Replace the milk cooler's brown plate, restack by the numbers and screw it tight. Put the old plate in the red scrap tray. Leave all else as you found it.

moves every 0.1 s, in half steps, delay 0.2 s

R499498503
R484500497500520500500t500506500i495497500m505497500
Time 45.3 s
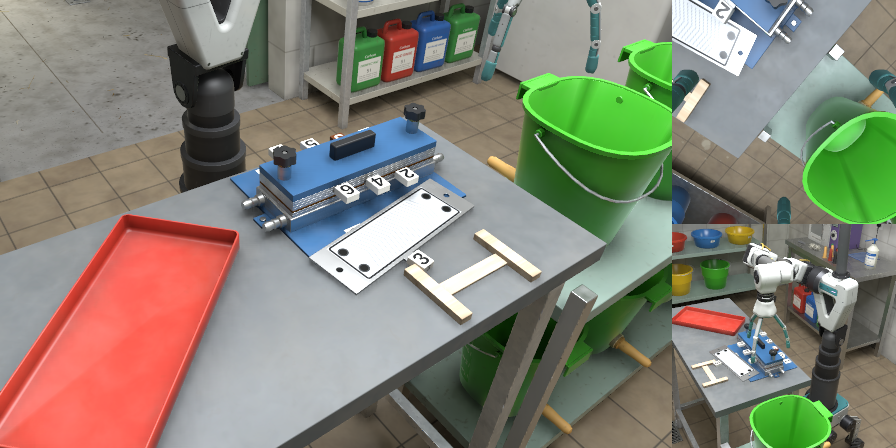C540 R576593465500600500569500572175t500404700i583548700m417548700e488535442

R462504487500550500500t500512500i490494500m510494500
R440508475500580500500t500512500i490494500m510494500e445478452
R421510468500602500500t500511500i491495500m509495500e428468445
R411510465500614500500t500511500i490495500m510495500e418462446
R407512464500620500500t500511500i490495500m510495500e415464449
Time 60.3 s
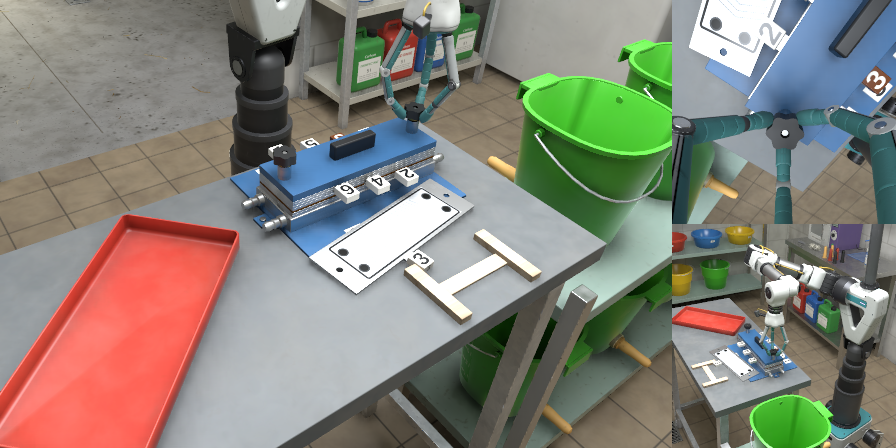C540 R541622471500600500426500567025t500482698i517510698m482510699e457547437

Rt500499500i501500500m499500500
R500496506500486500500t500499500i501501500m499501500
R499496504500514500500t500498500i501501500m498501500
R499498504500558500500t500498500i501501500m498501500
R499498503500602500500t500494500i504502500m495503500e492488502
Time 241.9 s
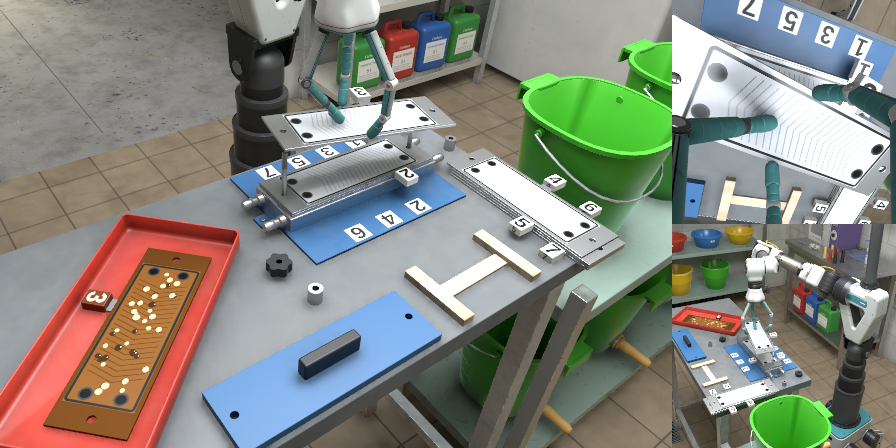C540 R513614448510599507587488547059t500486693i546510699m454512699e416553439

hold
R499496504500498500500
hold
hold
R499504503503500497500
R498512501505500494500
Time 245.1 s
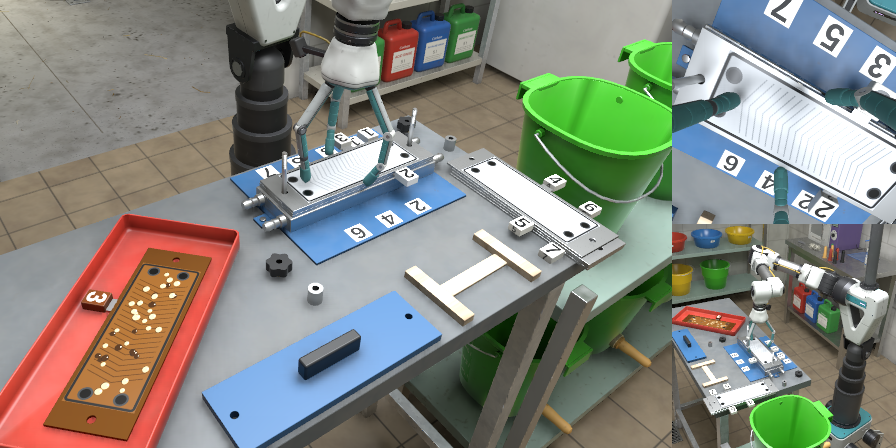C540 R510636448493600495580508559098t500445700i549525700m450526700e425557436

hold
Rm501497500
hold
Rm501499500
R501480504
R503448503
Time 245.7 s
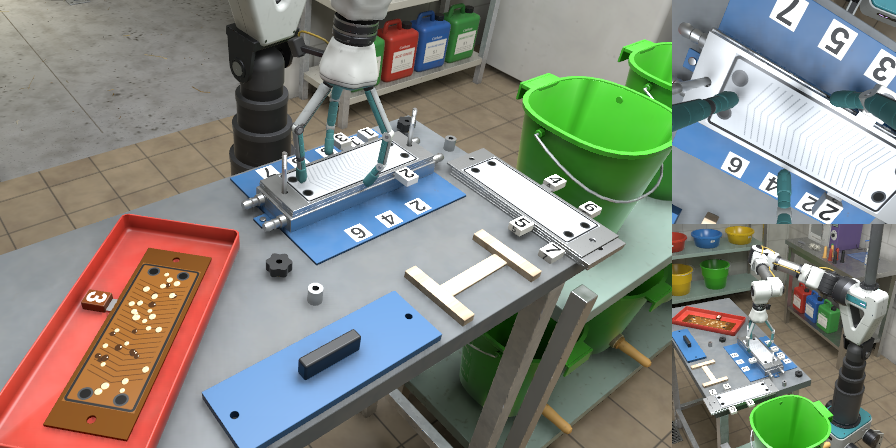C540 R509635447493600495580509559101t500444700i549528700m451529700e424557436

R528430502500488500500
R566436498502468499500
R606460496502448499500e595470495
R632482492502436499500e616480495
R641494494502430499500e619488498
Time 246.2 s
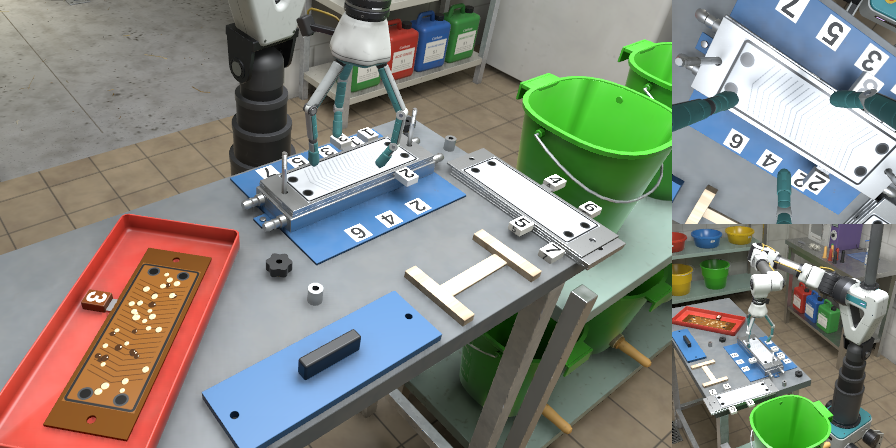C540 R515626447494600495574508567100t500444700i549528700m451528700e428553436

R642500493501428497500e618498503
R644502493501428497500
R644502493499428496500
R642502493499428496500
R642502493499428496500
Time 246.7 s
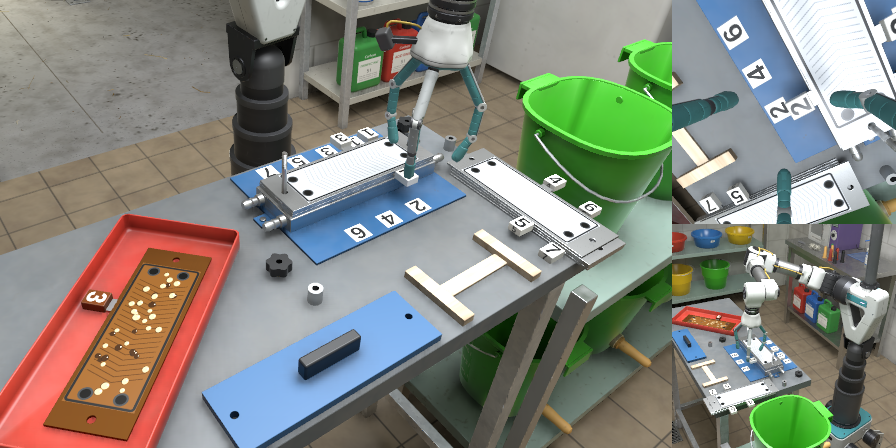C540 R544625444496600494533507594100t500444700i549528700m451528700e453550436

R642500493497428497500e617518533
R642502493497428497500e622516541
R642504493495428497500e618518549
R640510492495428497500e618528555
R616524495495440497500e600530551
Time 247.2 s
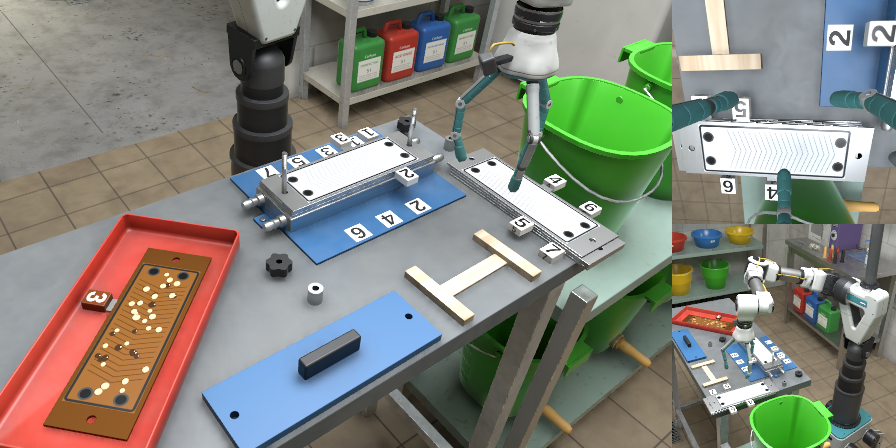C540 R574626441501600493483507598100t500444700i549528700m451528700e479553441

R575542498497460497500
R535546499
R510532499
R503514501
hold
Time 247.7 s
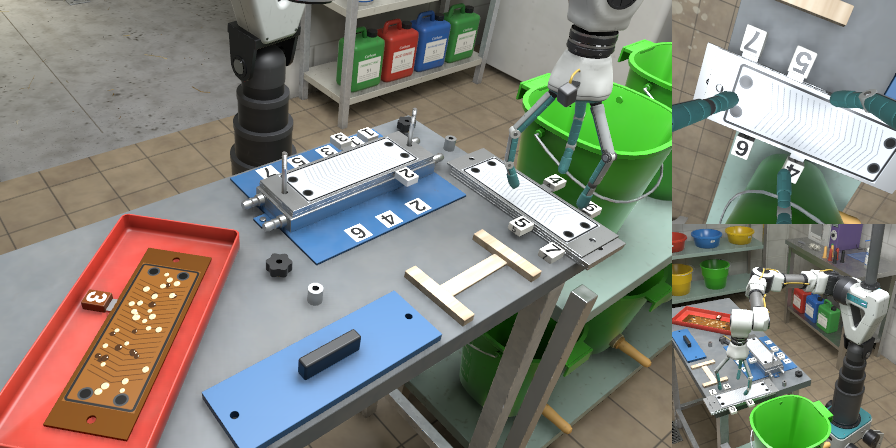C540 R592633440504600493453508588100t500444700i549528700m451528700e497559450

hold
hold
R502514499
R501528497
R502536499
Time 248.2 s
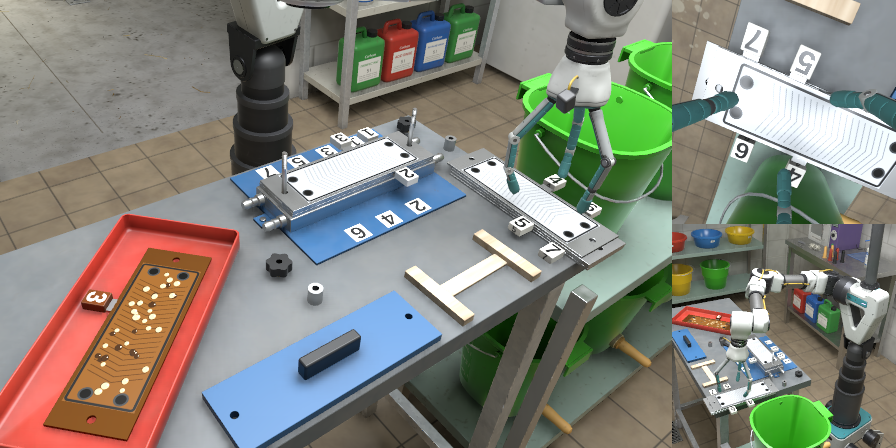C540 R593634440505600492452509587100t500444700i549528700m451528700e497560450

R502530499
R501524502
R501518502
R499512504
Rt500503500i498499500m502499500
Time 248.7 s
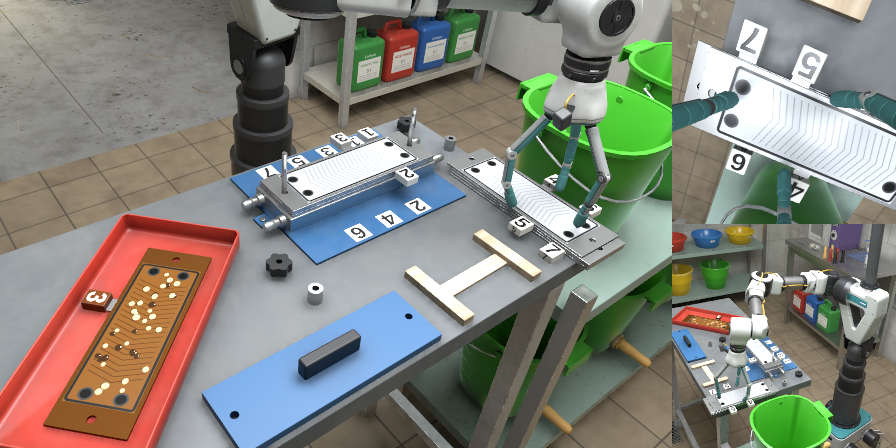C540 R593640439505600492452509588100t500444700i549528700m451528700e497563449

R497502505t500508500i493496500m507496500
R497500505t500512500i490494500m510494500
R497500505t500512500i490494500m510494500
R498500507501500502500t500512500i500501500m500501500
R497500505t500512500
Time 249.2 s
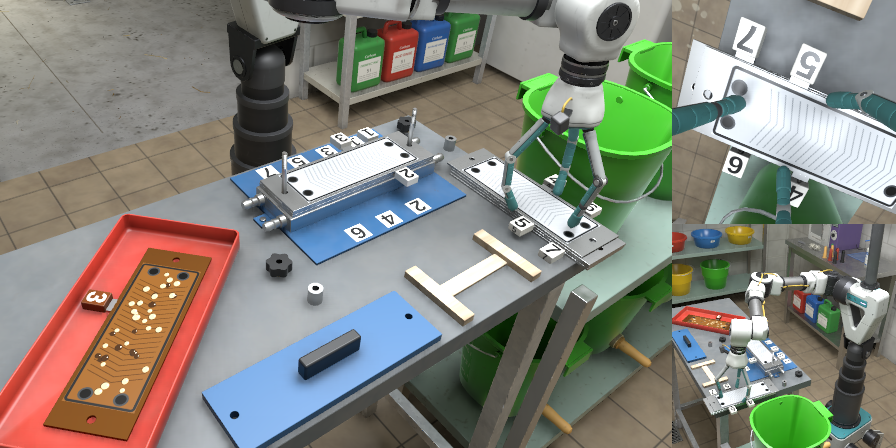C540 R593642439505600492452509587088t500454700i546525700m454525700e497564449

R496500508t500501500i495499500m505499500
Rt500506498i484493498m516493498
R496500508t500517495i470484495m530484495
R496500508t500525493i462481492m539481492
R498500507501500502500t500518495
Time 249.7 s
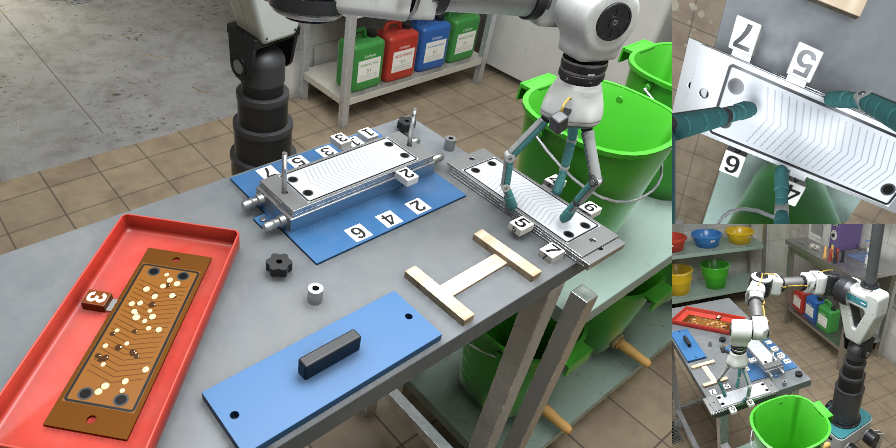C540 R592642440504600493452508588078t500466699i546523699m454523699e497564449

R498500507503500501500t500507498
R497500505t500500501
R497500505503500501500
R495500506
hold
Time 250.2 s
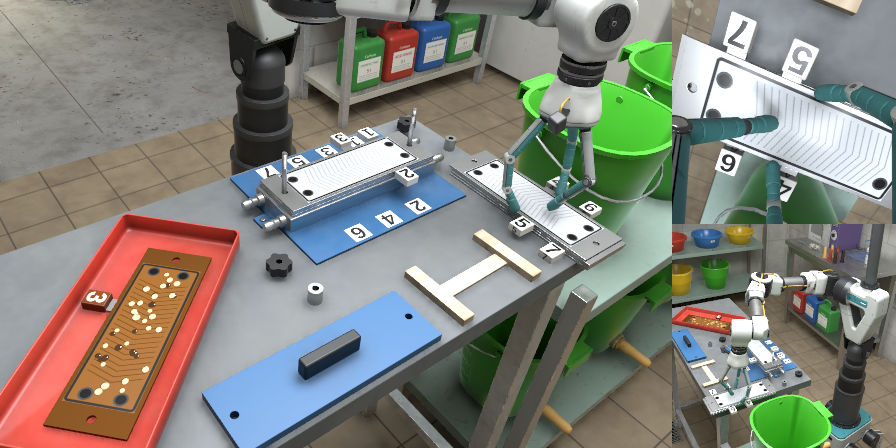C540 R592642441504600494452507588059t500487694i546512699m455512699e497564449

R496500508503500501500
hold
R498500507503500503500
R498500507
R498500507505500503500
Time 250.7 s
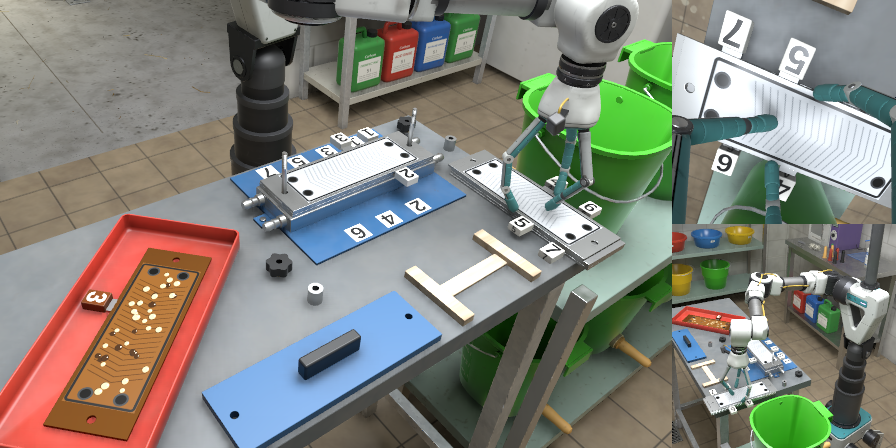C540 R591642442503600496452505588059t500486694i546511699m454511699e497565449

R501500502513500508500
R503498497521500514500
R504494499521500512500
R503486501
hold
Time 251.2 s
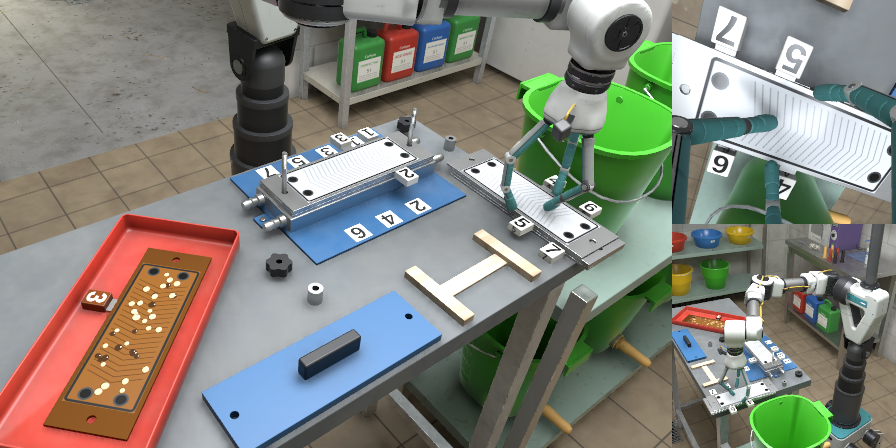C540 R591643442497600504452495588059t500486694i546511699m454511699e500566451

hold
hold
hold
hold
hold
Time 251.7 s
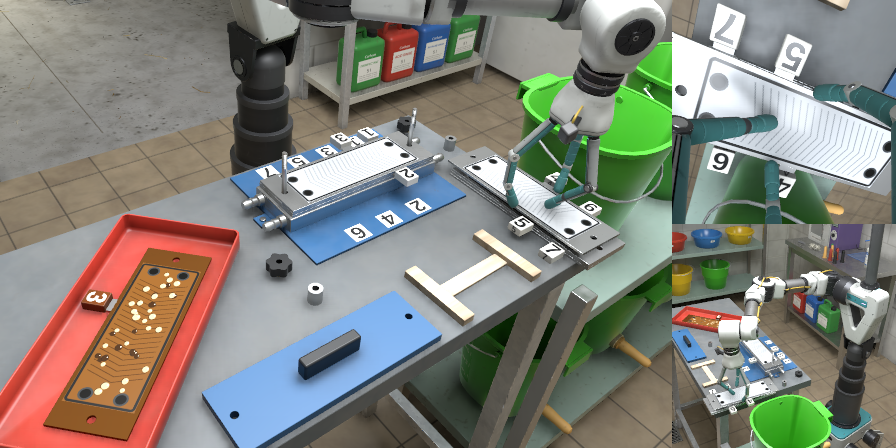C540 R591641442496600508452491588059t500486694i546511699m454511699e503566453

hold
R499492503
R497474503e506484505
R497450503
R493428504
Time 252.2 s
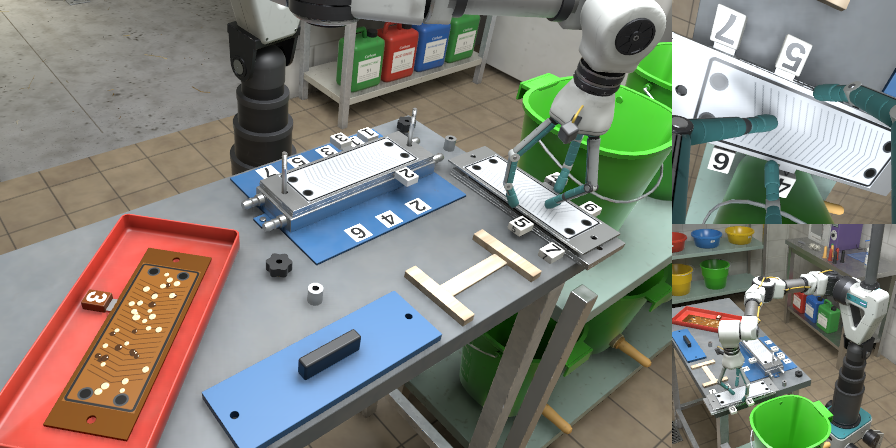C540 R591641442496600508453491588059t500486694i546511699m454511699e503566453

R485418505
R475416506
R458418507500506500500e465458482
R433420506498532501500e428452464
R404428509498560501500
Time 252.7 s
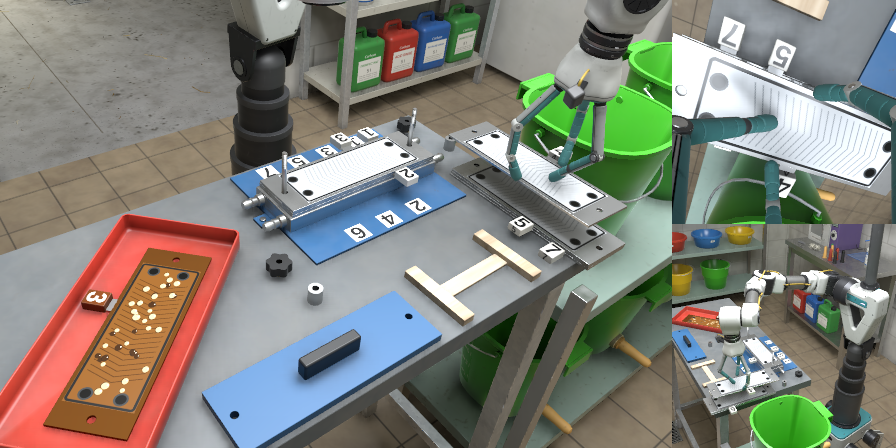C540 R589627442496600508453491588059t500486694i546511699m454511699e501559452

R380444510498578501500
R363462511500584500500e352466442
R356478514500584500500
R352486515500584500500
R352490517503582501500
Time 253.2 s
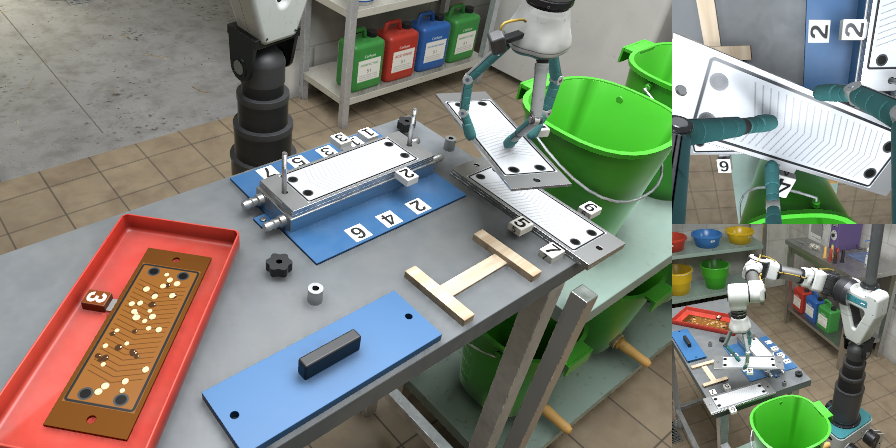C540 R568616444500600507494493600059t500486694i546511699m454511699e479550442

R352490515503582501500e347496479
R354490514504580501500e343502488
R352490515504580501500e340508498
R352490515504580501500e340518506
R358492515504578501500e347524514
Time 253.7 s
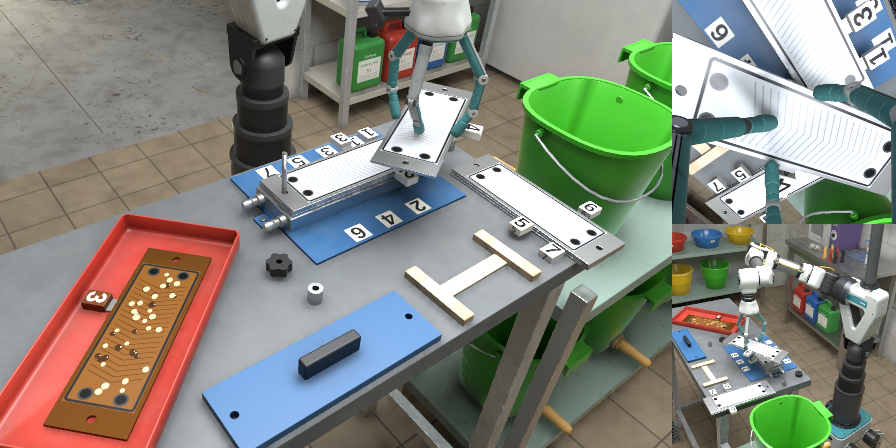C540 R537614446505600506550492586059t500486694i546511699m454511699e446547436

R380502512504566501500
R411510511504550501500
R448512508504530501500
hold
hold
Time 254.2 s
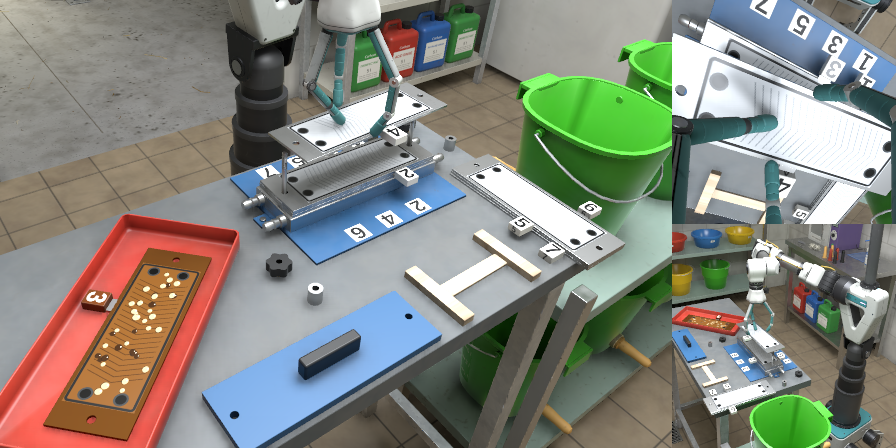C540 R512614448508599506584490554059t500486694i546511699m454511699e417552439

hold
hold
hold
hold
hold
R501504502
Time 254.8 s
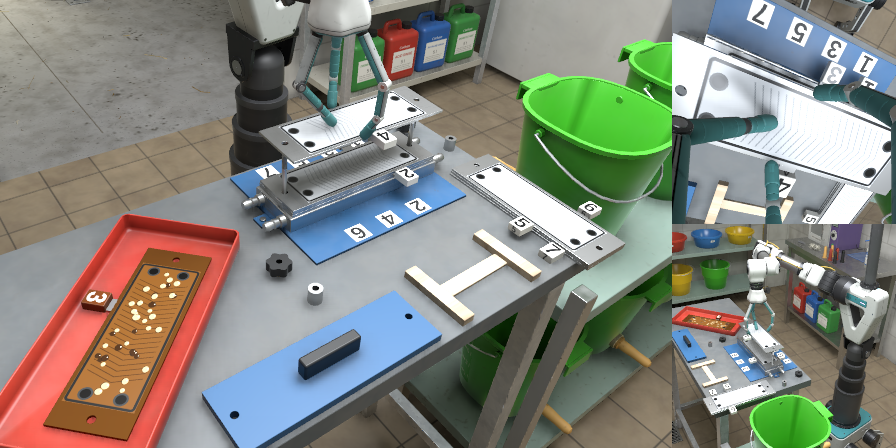C540 R511615449508599507586490550059t500486694i546511699m454511699e414553439

R501512502
R499516503
R499514503
hold
hold
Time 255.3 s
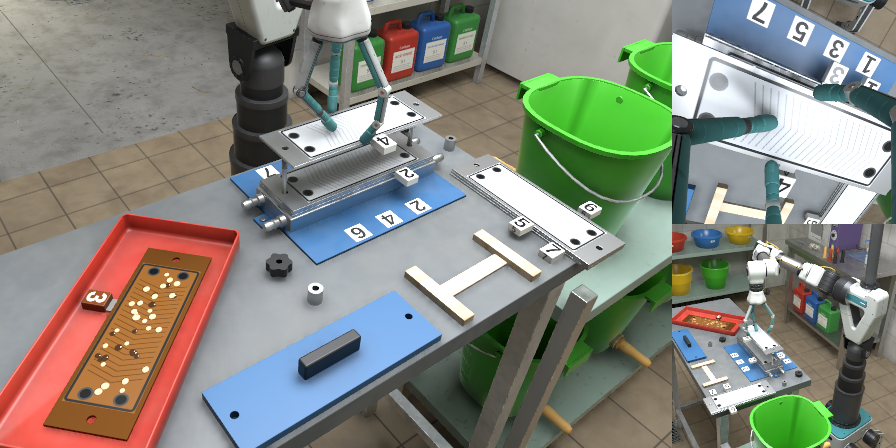C540 R511617449508599507586490550059t500486694i546511699m454511699e414554439

hold
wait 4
R501494504
R501492504
R501494504
R499498504
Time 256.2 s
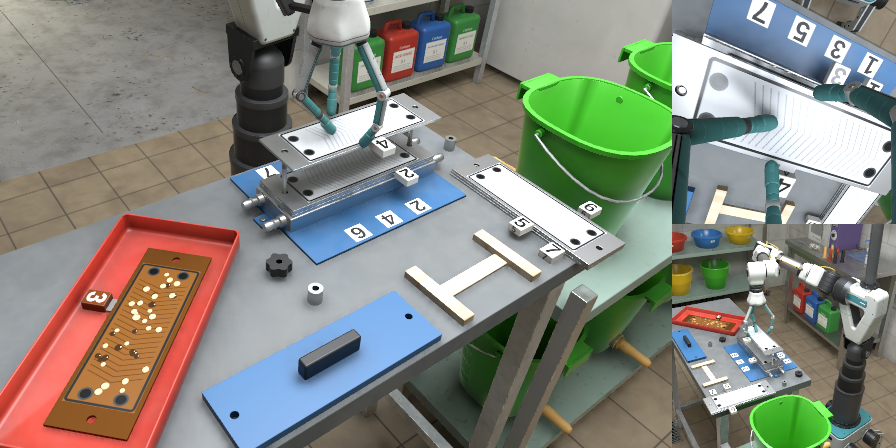C540 R511618449508599507586490550059t500486694i546511699m454511699e414555439

R499500503
R499500503
hold
hold
hold
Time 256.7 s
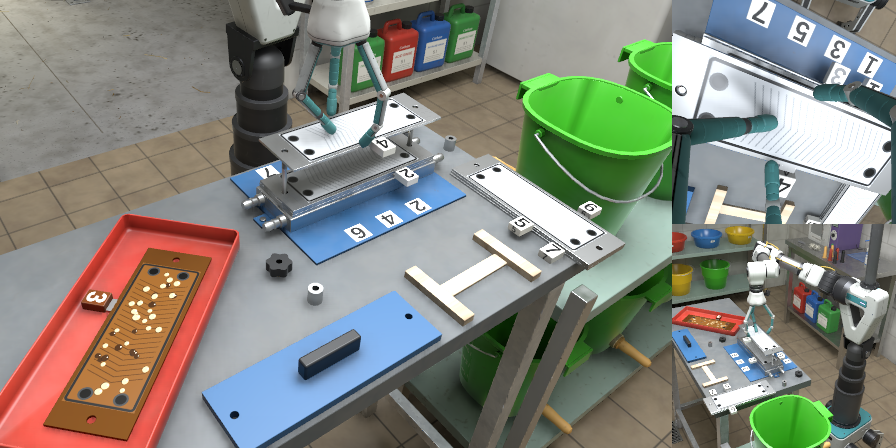C540 R511618449508599507586490550059t500486694i546511699m454511699e414555439

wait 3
R501512504
R501526504
R499546504
R499554504
R499560503
R499558503e491522499
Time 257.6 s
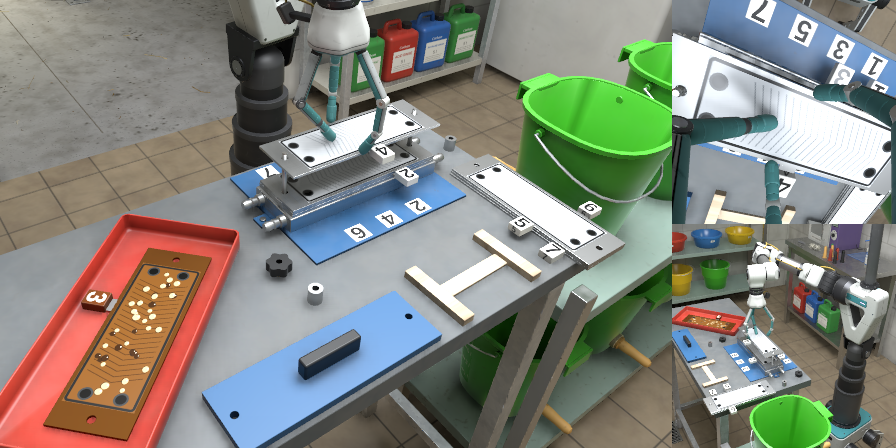C540 R511622449508599507586490550059t500486694i546511699m454511699e414556439

R499550503e494514500
R501536504498500501500e497510499
R504518505492500509500
R506504506487500519500i464490493m536490493
R504496505486500521500t500490502i472495496m527495496
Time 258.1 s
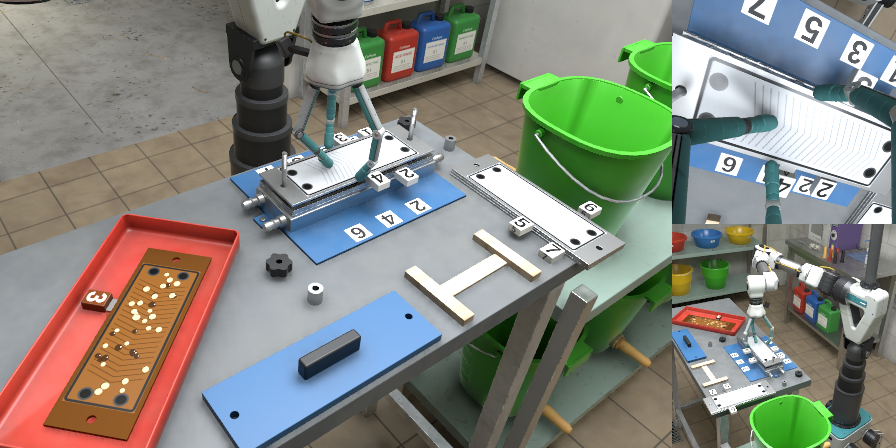C540 R510634449508599507586490550059t500486694i546511699m454511699e413560438

R498496501488500521500t500472505i490505500m510505500
R491496497490500516500t500461505i503513501m497513501
R488496495492500513500t500469503i505514500m495514500
R489496497i505512500m494512500
R491496499i502508500m495513500
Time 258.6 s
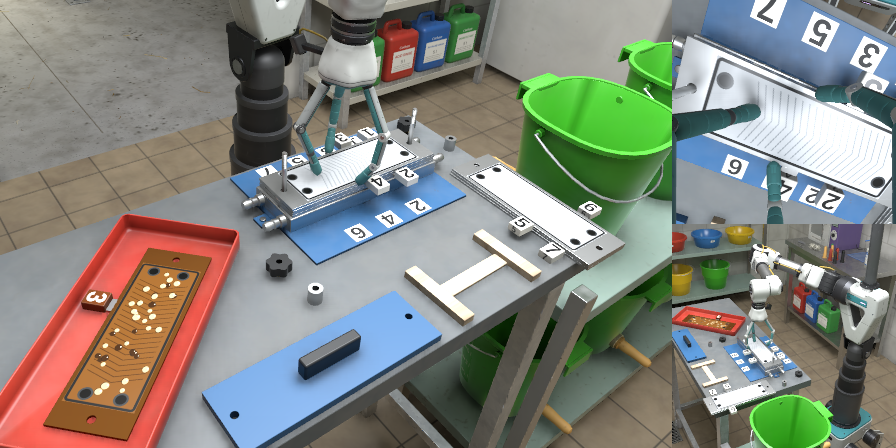C540 R510634448496600498586505551079t500460699i546516700m454516699e422556436

R494496500i499503500m498511500
R496496501501500502500
Rm499507500
Rm500506500
Rm500505500
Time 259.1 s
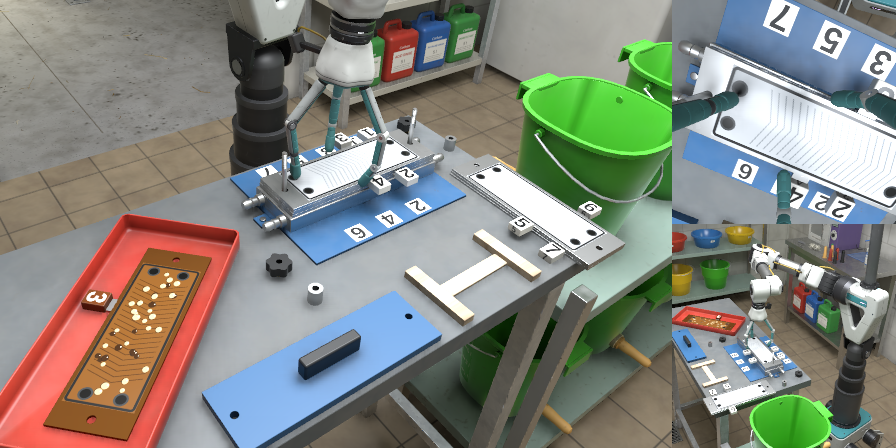C540 R507634447492600496586509550101t500444700i549529699m450529699e423556436

hold
R504480505m500504500
R504452505m501504500
R526434502499488498500e514472504
R558438499501470497500m500501500e542464501
R594458494501450497500m500496500e577468497
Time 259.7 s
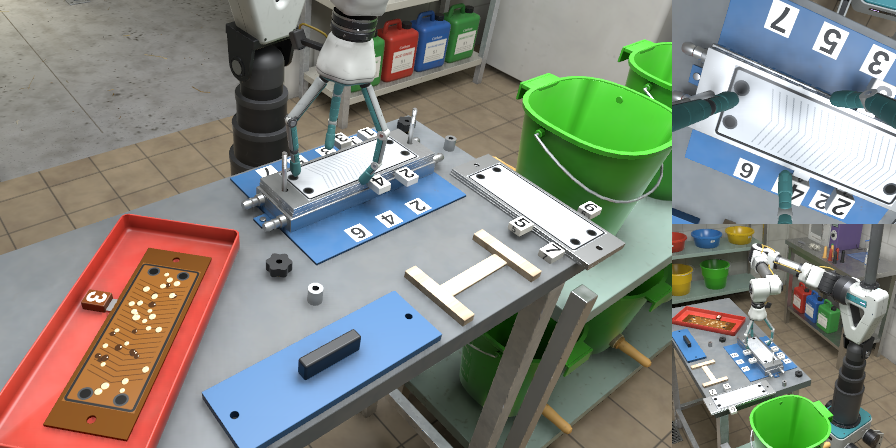C540 R508632447491600497586509550101t500444700i549528699m451531700e424555436

R618480490502438499500m500495500
R629494489501432497500
R631502490501432497500
R633504490501430496500
R633504490501430496500
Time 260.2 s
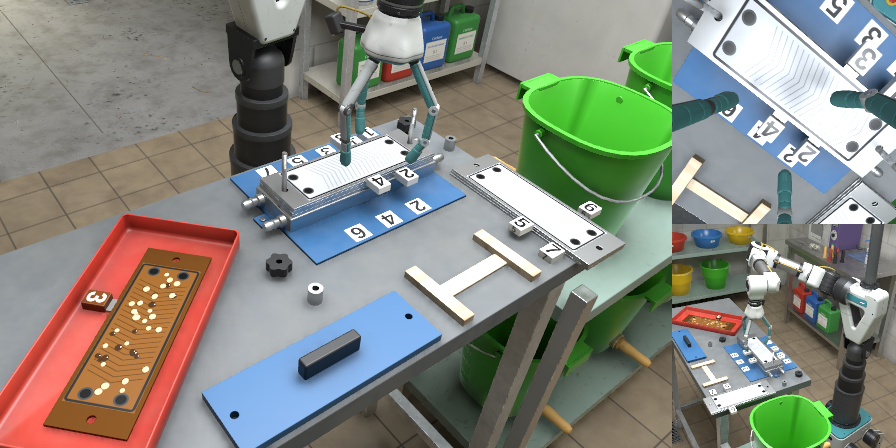C540 R526624445493600496566508575100t500444700i549528699m451529700e440549436

R633504490499430496500e611510513
R633504490499430496500e611508520
R633504490499430496500
R632504488497430497500
R632504488497430497500
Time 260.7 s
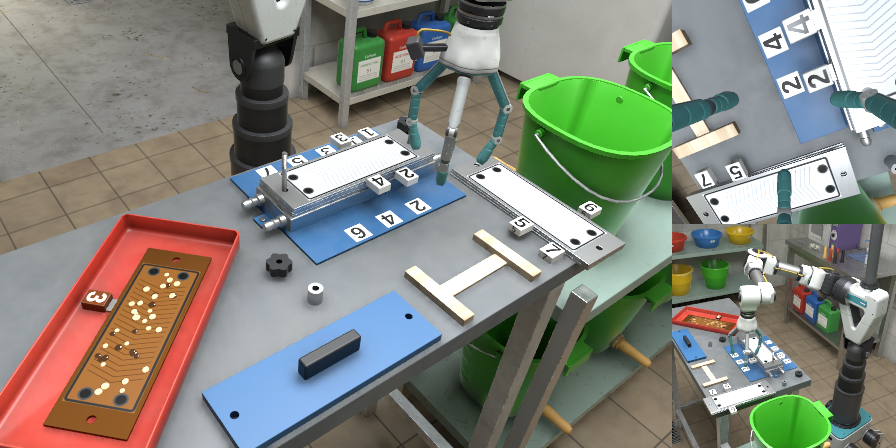C540 R553625442498600495522506597100t500444700i549528699m451529700e463550438

R631504490495430497500
R629508491495432497500e614526550
R625516490495432497500e612528557
R603530493495444497500
R566544496497464497500
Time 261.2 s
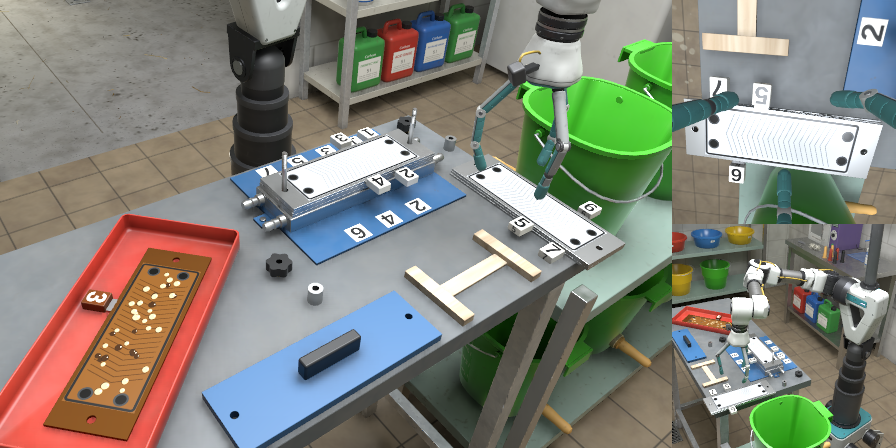C540 R581627438502600493473507596100t500444700i549528699m451529700e487555445

R531544499
R508530500
hold
hold
hold
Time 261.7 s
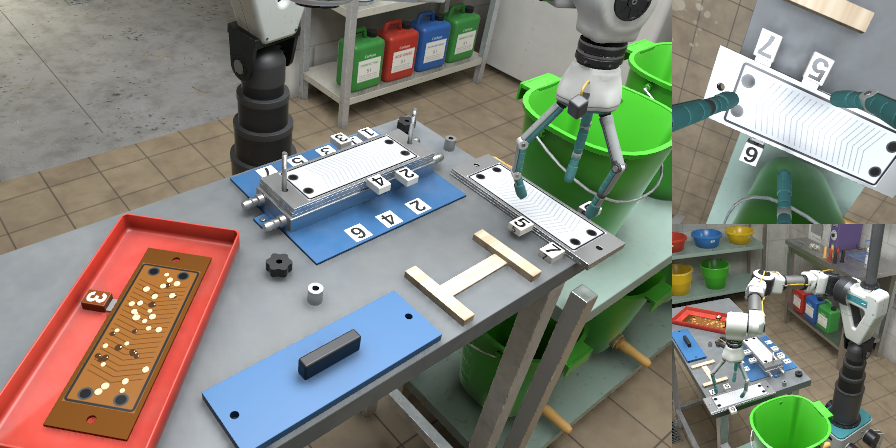C540 R595634437504600493450508586100t500444700i549528699m451529700e499560451

hold
R501514502
R502528499
R502536499
R503530501
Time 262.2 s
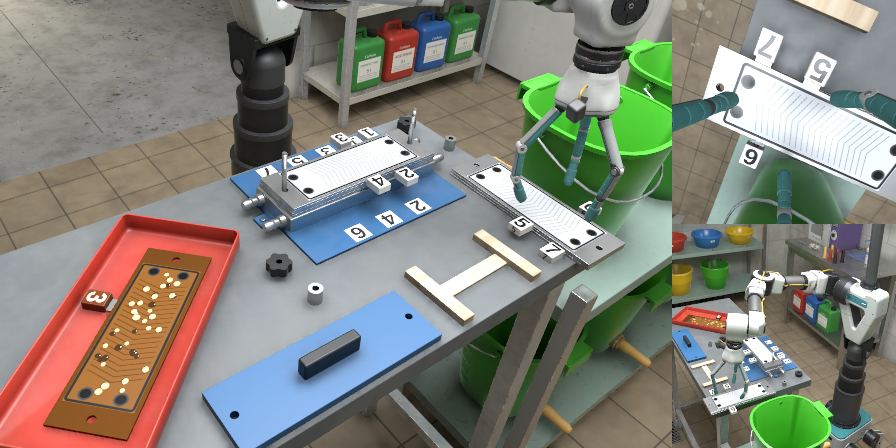C540 R595636436505600492450509586100t500444700i549528699m451529700e499561451

R501524502
R499518503
R499514503
R499506503t500503500i497499500m502498500
R497500505t500508500i492496500m507496500
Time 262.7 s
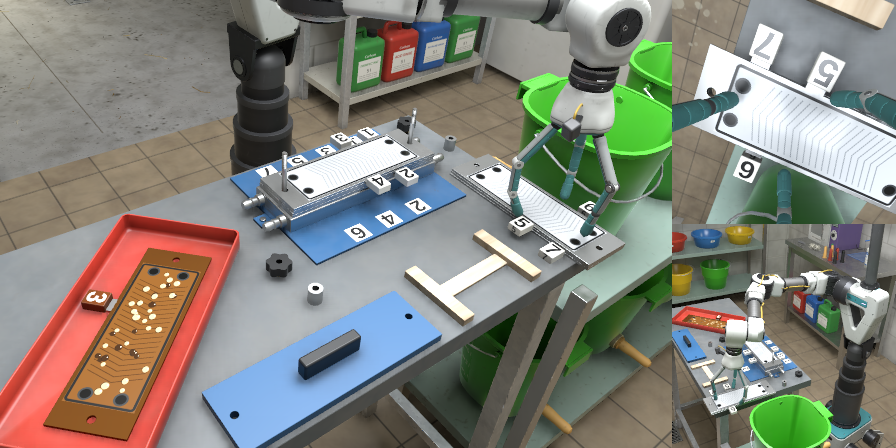C540 R595642436505600493450509586100t500444700i549528699m451529700e500565451

R498498507t500512500i489494500m510494500
R498498507t500512500i489494500m511494500
R498500507t500512500i500501500m500501500
R497500505t500512500i500502500m500502500
R495500506t500502500i494499500m506499500
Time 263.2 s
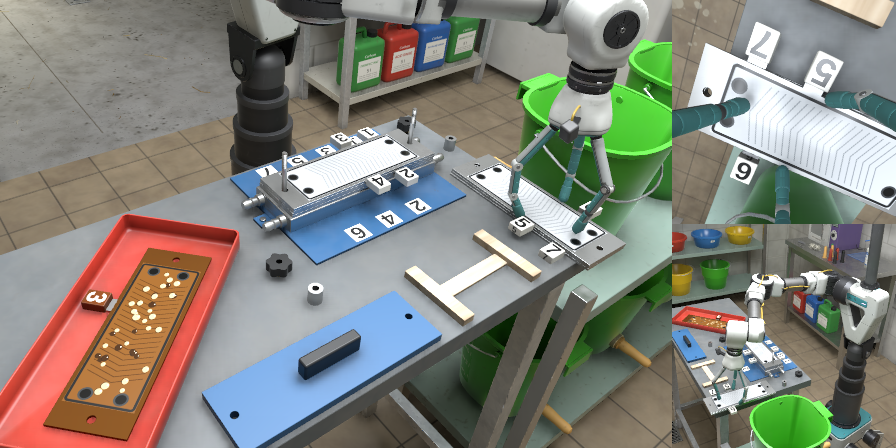C540 R595643437505600493450509586085t500457700i546524699m454524700e499565451

R496500508501500502500t500506498i484492499m516492499
R496500508t500517495i469484495m531484495
R496500508t500524494i462481492m539481492
R497500505i461484492e503498501
R497500505501500502500t500506498m539488492e501496504
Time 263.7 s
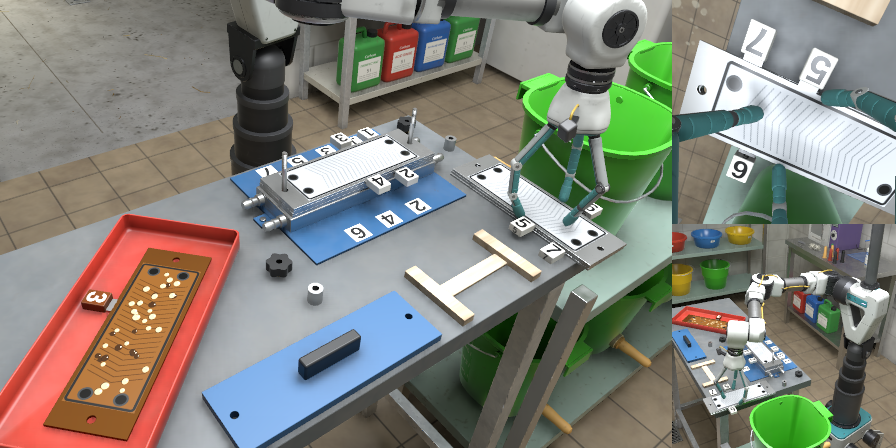C540 R594643438504600493450508586069t500476696i546518699m454518699e499565450

R497500505
R498500507503500501500t500499500
R498500507503500501500
R496500508503500501500
R498500507503500501500
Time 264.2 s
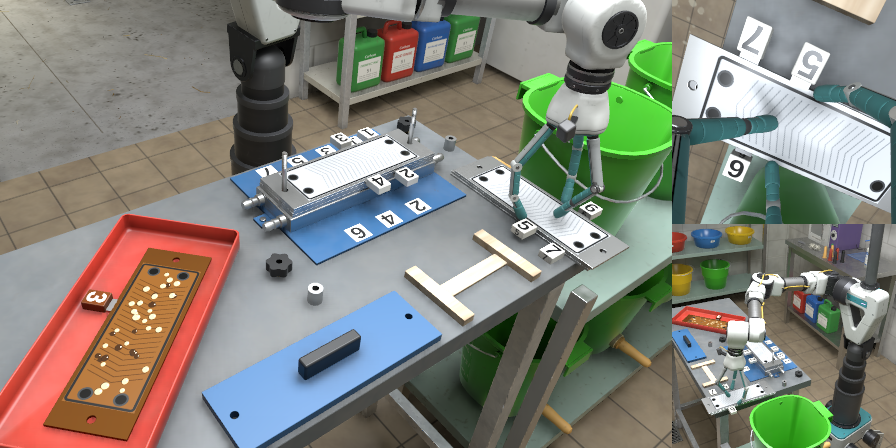C540 R594643438503600494450507586059t500487693i546512699m454511699e499564450

R496500508503500501500
R498500507503500501500
R496500508503500501500
R497500505505500503500
R500500500513500508500
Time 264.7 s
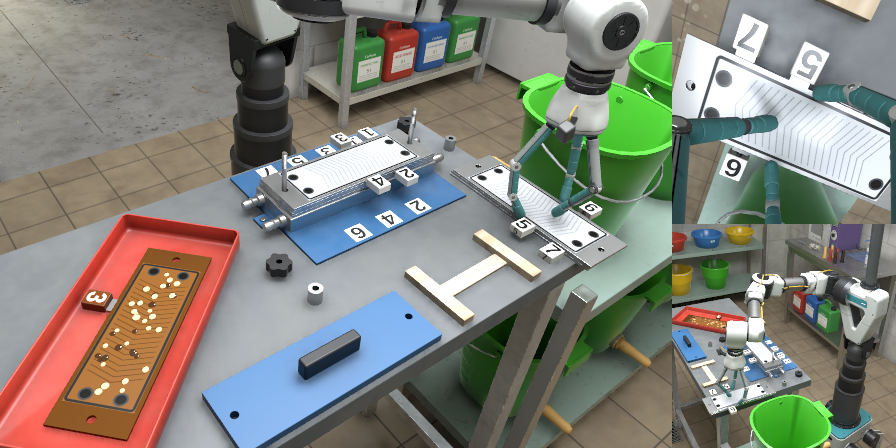C540 R593643439502600496450505587059t500487693i546511699m454511699e499565451

R503500497521500514500
R504494499521500512500
R503486501
hold
hold
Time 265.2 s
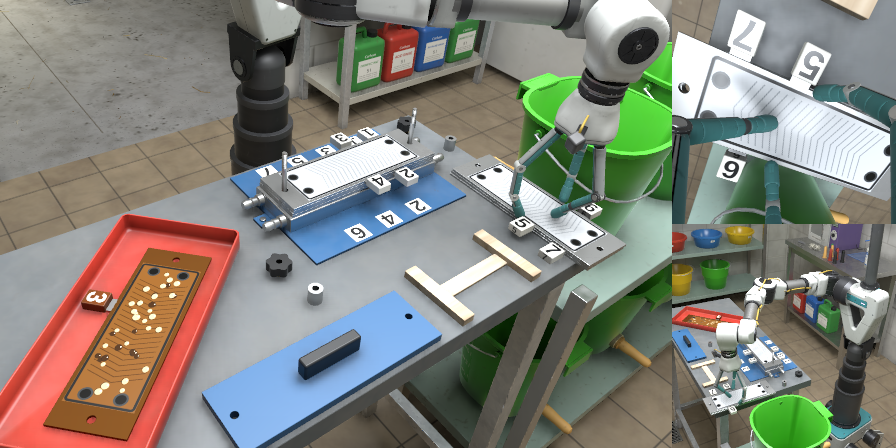C540 R593644439496600507450492586059t500487693i546511699m454511699e505567455

hold
hold
hold
hold
hold
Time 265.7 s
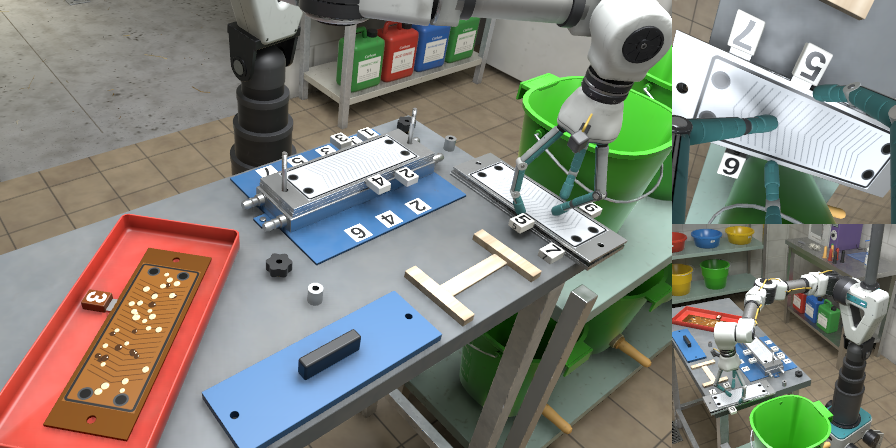C540 R593642439496600508450491586059t500487693i546511699m454511699e506567456

R499492503
R497476503
R497454503
R493434504
R489424505e495464504
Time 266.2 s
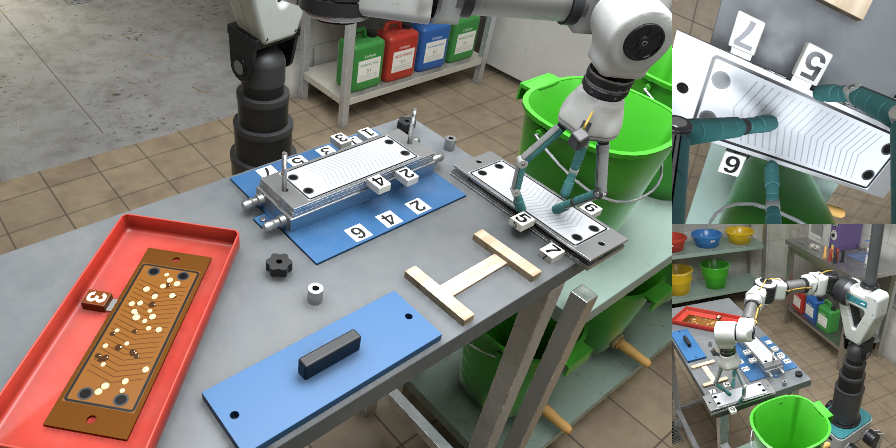C540 R593641439496600508450491586059t500487693i546511699m454511699e506566456

R479420507e486460496
R466420506500502500500e472456486
R446422508498520501500e446454469
R425426509498542501500e416454453
R401440512498562501500e389458440
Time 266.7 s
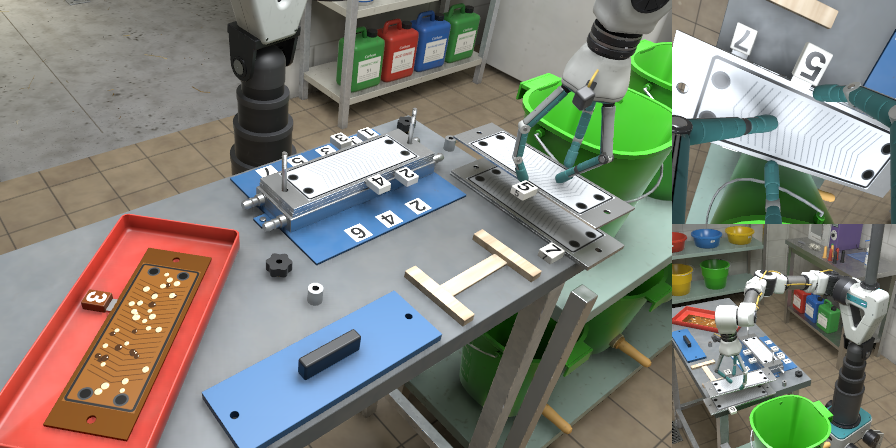C540 R590626440496600508451491587059t500487693i546511699m454511699e503559454

R381456516498572501500
R369470518500576500500
R364480520500576500500e356480449
R363486518502574499500e355482459
R363488518503572501500e356488470
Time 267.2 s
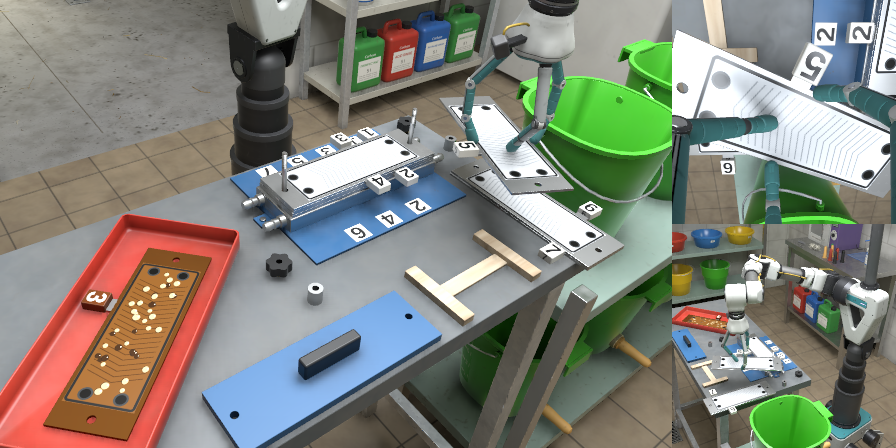C540 R568616442500600506493494600059t500487693i546511699m454511699e479550443

R364490520503572501500e357494478
R364490520503572501500e357500486
R364490520503574501500e358502494
R363488518504574501500
R365488517504572501500
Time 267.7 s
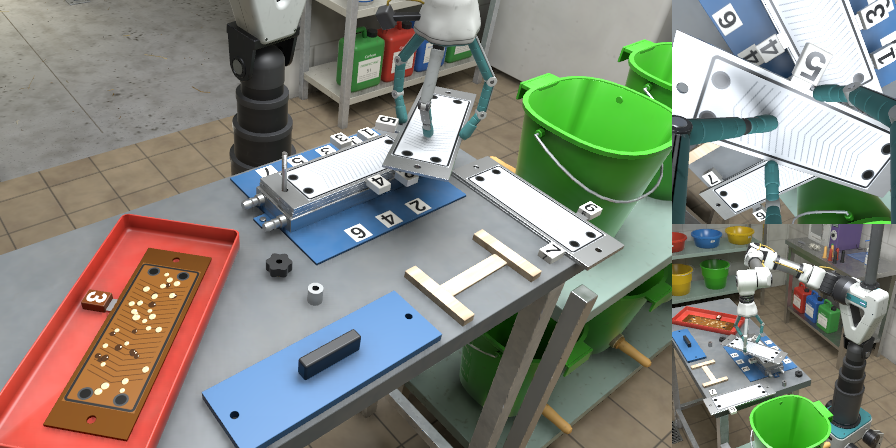C540 R540614445504600506543493590059t500487693i546511699m454511699e449547437

R369490518506570500500
R392502515504558501500
R420510512504544501500
R454512508503526501500
hold
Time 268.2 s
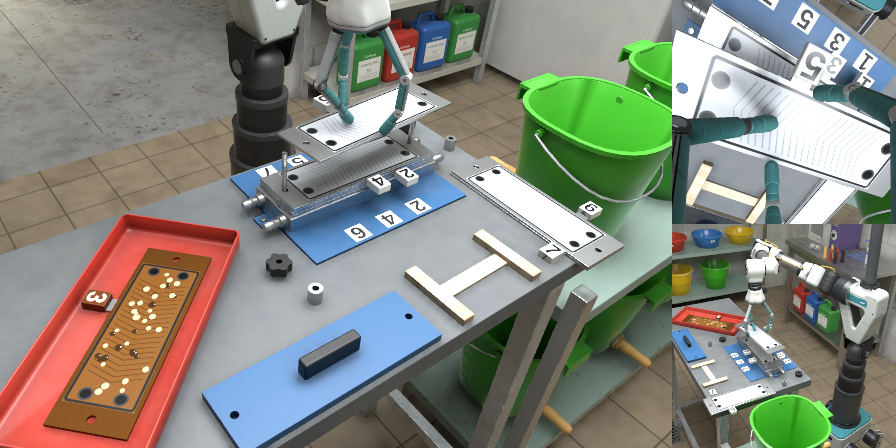C540 R514613448508600506580490559059t500487693i546511699m454511699e420551438

hold
hold
hold
hold
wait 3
R501504502
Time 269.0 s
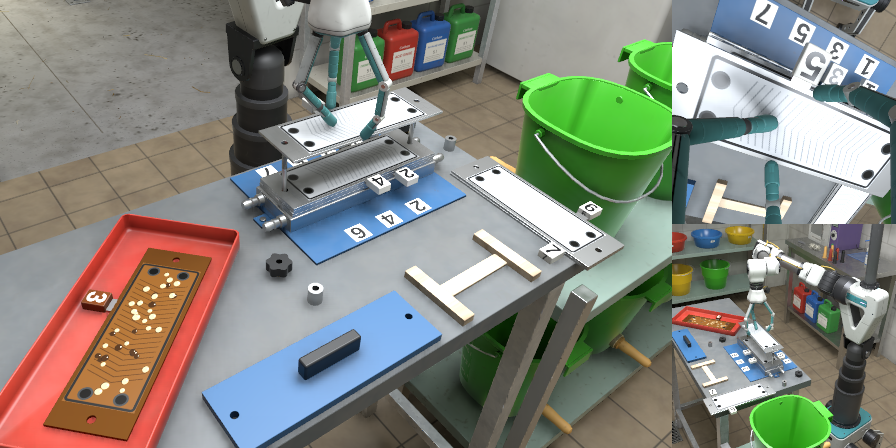C540 R510615449508599506585490552059t500487693i546511699m454511699e414553439

R501512502
R499516503
R499514504
R499508504
hold
hold
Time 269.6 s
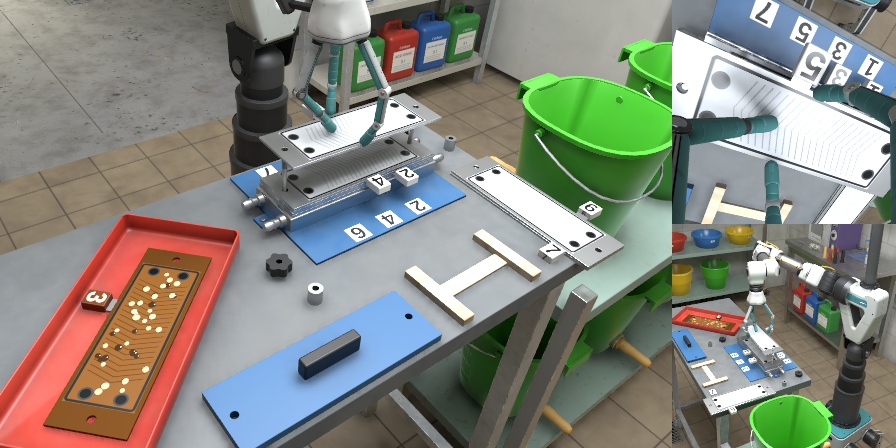C540 R510618448508599506585490552059t500487693i546511699m454511699e414554439

hold
hold
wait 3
R501510504
R501524504e492508500
R499542504e494512500
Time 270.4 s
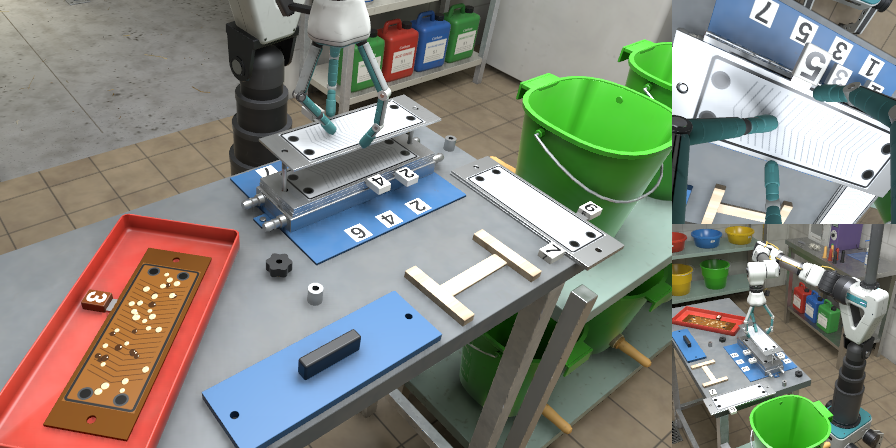C540 R510618448508599506585490552059t500487693i546511699m454511699e414554439

R499552503
R499556503
R499556503
R501546504
R501534504498500501500
